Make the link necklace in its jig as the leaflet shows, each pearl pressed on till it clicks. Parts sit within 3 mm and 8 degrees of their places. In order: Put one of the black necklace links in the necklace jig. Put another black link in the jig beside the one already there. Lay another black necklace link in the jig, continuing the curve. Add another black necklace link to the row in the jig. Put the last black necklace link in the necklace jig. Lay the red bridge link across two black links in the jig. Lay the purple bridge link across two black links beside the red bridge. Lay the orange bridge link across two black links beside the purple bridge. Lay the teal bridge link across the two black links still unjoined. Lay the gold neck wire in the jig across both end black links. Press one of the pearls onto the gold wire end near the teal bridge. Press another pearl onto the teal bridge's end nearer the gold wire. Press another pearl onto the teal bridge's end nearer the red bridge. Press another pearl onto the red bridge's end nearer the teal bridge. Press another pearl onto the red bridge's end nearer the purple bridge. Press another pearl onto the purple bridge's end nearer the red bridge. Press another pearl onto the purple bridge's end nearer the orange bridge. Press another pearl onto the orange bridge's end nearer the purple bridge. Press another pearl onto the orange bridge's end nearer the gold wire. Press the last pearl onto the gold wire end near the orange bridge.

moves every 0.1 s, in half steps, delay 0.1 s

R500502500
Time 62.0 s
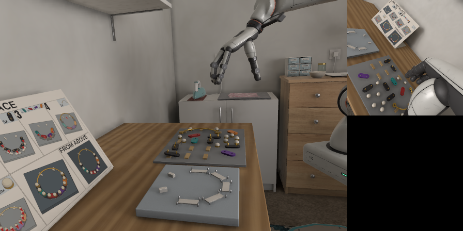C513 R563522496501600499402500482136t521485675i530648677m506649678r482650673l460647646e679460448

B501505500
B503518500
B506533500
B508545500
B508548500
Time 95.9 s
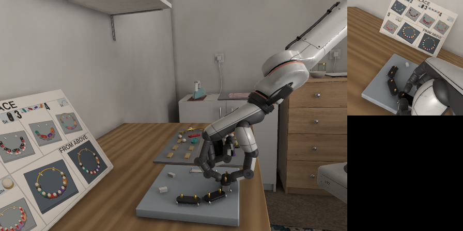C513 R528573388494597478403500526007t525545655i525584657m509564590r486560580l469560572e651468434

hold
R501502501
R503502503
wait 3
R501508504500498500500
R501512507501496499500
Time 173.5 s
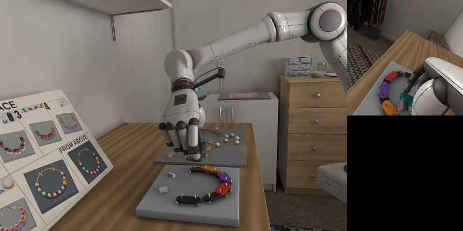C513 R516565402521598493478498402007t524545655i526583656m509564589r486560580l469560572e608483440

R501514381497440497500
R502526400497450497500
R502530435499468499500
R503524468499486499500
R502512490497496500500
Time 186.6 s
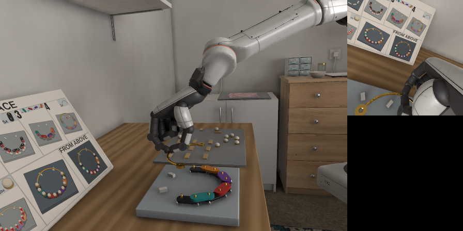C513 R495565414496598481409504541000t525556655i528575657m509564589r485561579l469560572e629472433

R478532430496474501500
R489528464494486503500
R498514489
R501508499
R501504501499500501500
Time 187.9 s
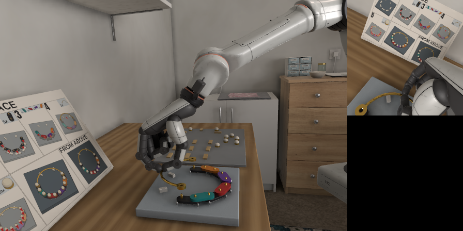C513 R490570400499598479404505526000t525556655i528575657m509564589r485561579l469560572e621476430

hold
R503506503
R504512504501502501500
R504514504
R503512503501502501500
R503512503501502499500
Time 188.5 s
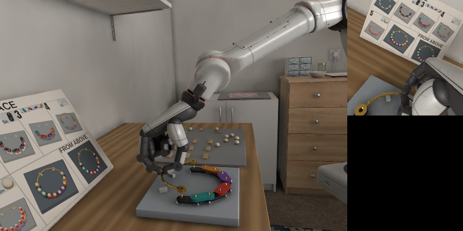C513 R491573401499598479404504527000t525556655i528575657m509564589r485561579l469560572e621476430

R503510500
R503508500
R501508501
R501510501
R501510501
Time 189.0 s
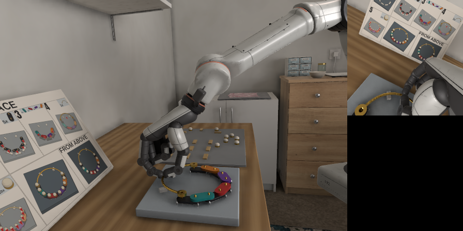C513 R491575401499598480404505527000t525556655i528575657m509564589r485561579l469560572e620476429

R501508501
R501508501
hold
R503504500
hold
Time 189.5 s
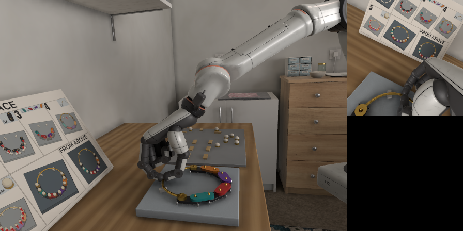C513 R491577401499598480404505528000t525556655i528575657m509564589r485561579l469560572e619477429

R500502500
hold
R501502501
Rt503515491i502486492
Rt501505497i500495497
Rt501499500i501500500
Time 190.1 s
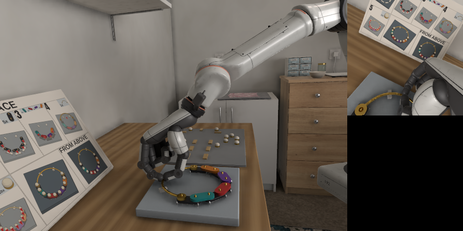C513 R491577401499598480404505527000t524556655i527575657m509564589r485561579l469560572e619477429

R503500500t501498500i501501500
R503498500t500498500i500502500
R503492500t500497500i500503500
R501480501t500495500i500507500m500499502r500499502l500499502
R504460507t500491500i499511500m500499508
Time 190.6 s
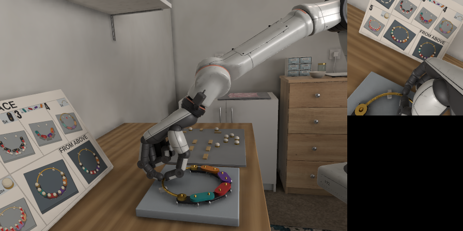C513 R491577401499598480404505528000t525553655i527577657m509564589r485561579l469560572e619477429

R512448519499502501500t500494500i498509500m500499508r500497508l501497507
R530458544499506501500m500500509r500498505l502496506
R548476570501508501500m500499508r501496506l501498507
R563490591501510501500m500499506r501498505l501500505
R573496605500512500500m500500503
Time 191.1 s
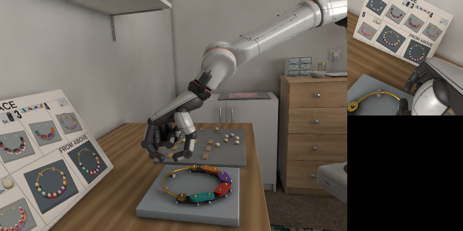C513 R497566410497598480405503531009t525545655i525588657m509562602r486557587l469555580e629472433

R575500610500512500500m500500502r500500503l501500502
R575502610501514501500r499501502
R578504610503514500500r499501502l500500501
R575502607501512499500
R574502609501512499500
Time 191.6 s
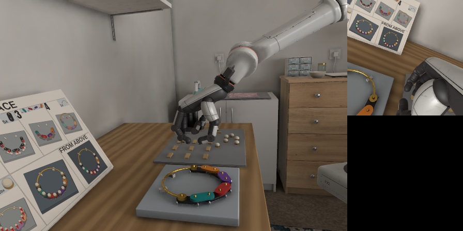C513 R517566438492598480409501542008t525545655i525588657m509562605r486556593l470556584e650468438

R574504609503514500500
R571510606504514499500
R566518597504512499500
R550532574501508499500
R532540546501506499500
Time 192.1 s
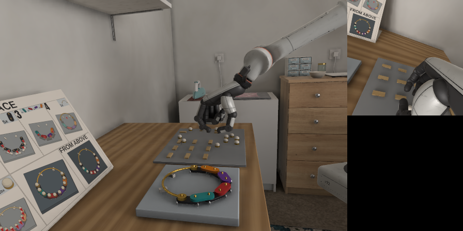C513 R536567466488598482415500552008t525545655i525588657m509562605r486557593l470556585e665468435

R515536525
R505522509
hold
R500504500
hold
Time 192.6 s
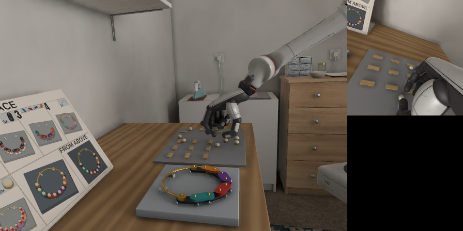C513 R540574472488598482416500555008t525545655i525588657m509562605r486557593l470556585e664468435

hold
R497508503
R493516504500500497500
R488522505
R487524504499500499500
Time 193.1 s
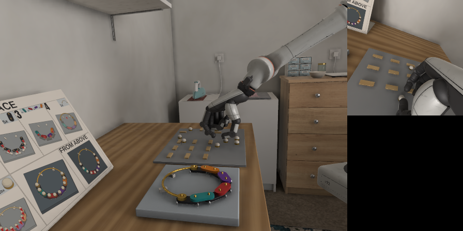C513 R539575472489598482416501555008t525545655i525588657m509562605r486557593l470556585e662468435

R491522503
R499522501
R501516501
R501512501
hold
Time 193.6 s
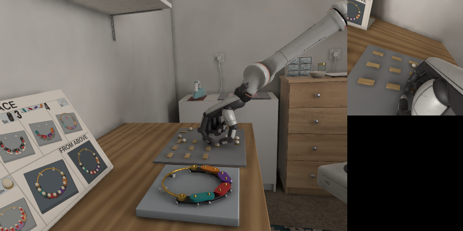C513 R538580473490598482416502554008t525545655i525588657m509562605r486557593l470556585e657467437

R501504499
hold
hold
Rt500503500i500497500
Rt500505500i500494500
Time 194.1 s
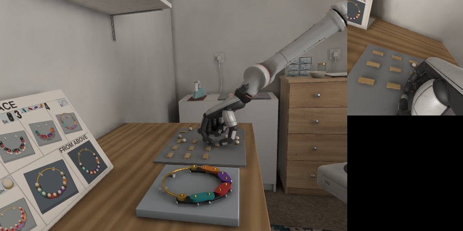C513 R538581473490598482416501555008t525546655i525588657m509562605r486557593l470556585e657467437

hold
Rt500503500i501494500
Rt500502500i501494500
Rt500498500i500499500
Rt500502498i500496497m500500499r500501499l500500499
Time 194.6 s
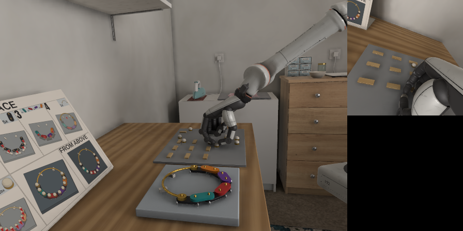C513 R538581473490598482416501555001t525550655i526581658m509562605r486557593l470556585e657467437

Rt500506496i501494495m500500496r500501496l501500496
Rt501509496i502491495m500499495r500500496
Rm500500495r500500496l501501496
Rt501511496i502490496m500500495r500500496l501501496
Rt501511495m500500496r500501496
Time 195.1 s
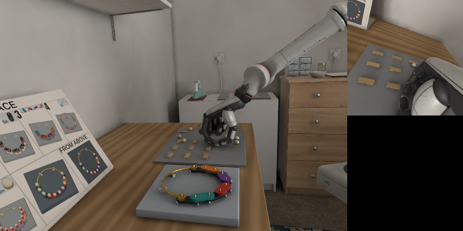C513 R538581473490598482416501555001t525549655i526580657m509562599r486557588l470556580e657467437

Rm500500496r500501496l500501497
Rm500500496r500501496l500501497
Ri501490494m500500496r500501496l500501497
R500504500m500500496l500501497
Rm500501497r499502498
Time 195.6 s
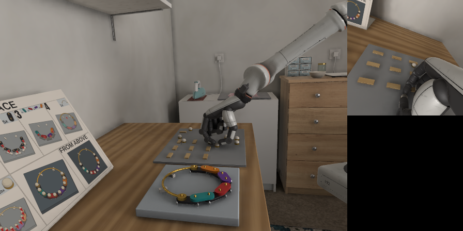C513 R538581473490598482416501555001t525549655i526581658m509562592r486558582l469558574e657467437

hold
Rm500502498r499502498l500501499
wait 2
R500496500
R501484499
R499462493500498500500
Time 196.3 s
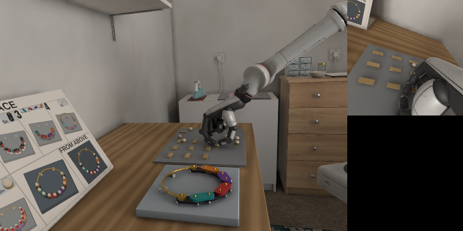C513 R538581473490598482416502555002t525549655i526581657m509564589r485561579l468560572e657467437

R494444481500496500500
R482440454500494500500
R472450423500490500500
R463472398500486500500
R456490382500484500500
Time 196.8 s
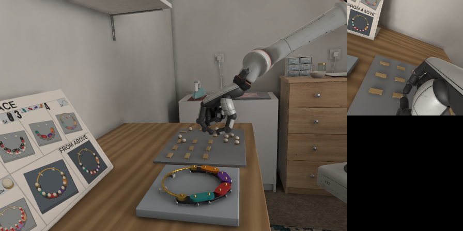C513 R534567463490598482414501551002t525549655i526581657m509564589r485561579l468560572e663468436

R455502378499482499500
R452502375497482500500
R454502377497484503500
R455502375497482503500
R458504378496482501500
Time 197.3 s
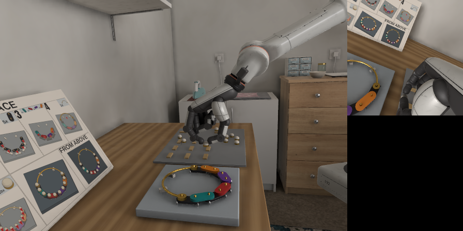C513 R521566431494598482407501538002t525549655i526581657m509564589r485561579l468560572e655468437

R456504377496484501500
R456502377497484503500
R455502375497482503500
R456504382497484503500
R460506390497484503500
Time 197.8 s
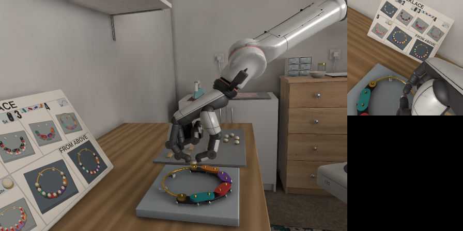C513 R509566398496598481403501522002t525549655i526581657m509564589r485561579l468560572e639470432

R469514414497488503500
R478522438496492501500
R490524468496496501500
R496518490
hold
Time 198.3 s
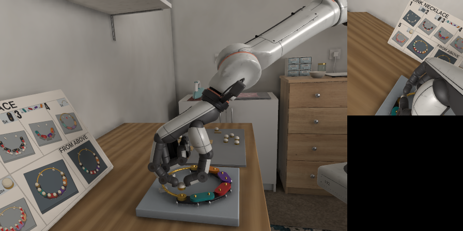C513 R501570378498598481401501513002t525549655i526581657m509564589r485561579l468560572e627474426

hold
hold
R501502501
hold
R503504503
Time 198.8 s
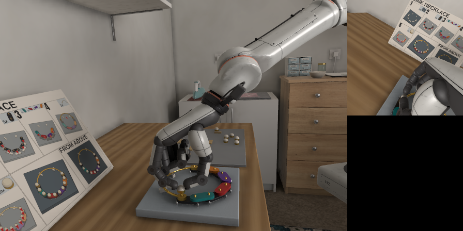C513 R501571378497598480401500513002t525549655i526581657m509564589r485561579l468560572e627474425

R501506504
R501508504
R501508504
R503508503
R503508503
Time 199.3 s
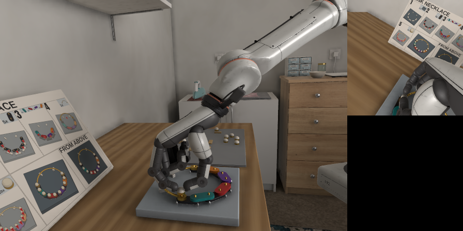C513 R501572378497598480401500513002t525549655i526581657m509564589r485561579l468560572e627474426

R501510501
R501512501
R501514501
R503520500
R504524502
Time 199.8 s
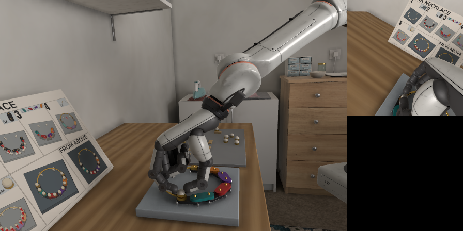C513 R501574378497598479401500513002t525549654i526581657m509564589r485561579l468560572e626474425

R504526502
R501520501
R504510502
R504506502
hold
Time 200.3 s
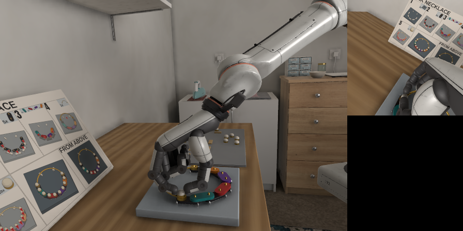C513 R501574378497598479401500513002t525549654i526581657m509564589r485561579l468560572e626474425

hold
R501504501t500505498i501495497
Rt500500499i500499500
R501502501t500499500i500501500
R501500501t500498500i500502500
R503490503t500497500i500503500
R503478506t500496501i499506500m500498506r500500504l501497503
R506464521t500498501m500497510r500498505l500498504
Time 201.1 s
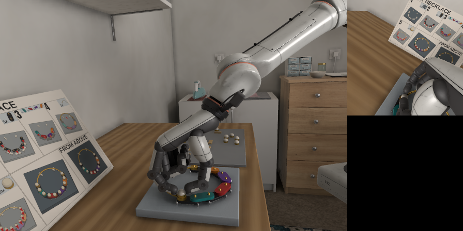C513 R501573378498598480401500513005t525547654i526583657m509564589r485561579l468560572e626474425

R511462541m500498511r500497510l501497508
R517472571500502500500i500501500m500500509l501499505
R525490594500504500500m500500503r500500505
R530500609500506500500m500500503r500500503l501500502
R534502616m499501503r500500503l501500502
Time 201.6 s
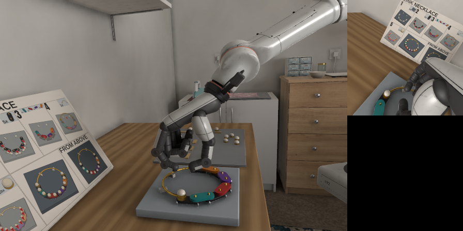C513 R505566392497598480401500515009t525545655i525588657m509561602r486558590l469556580e634471431

R540502619501504499500l500500502
R548502625501506499500r500500502l500500502
R556500628
R563502632501504499500l501500502
R573502631503506497500
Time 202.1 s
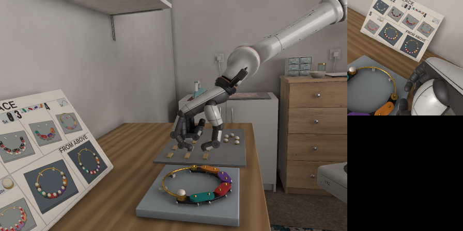C513 R517566425495598479402499519009t525545655i525589657m508562605r486558594l469556584e649468437

R582504629
R593502629503504497500
R602504627503504497500l500499500
R608510616502504496500
R608518604502504496500
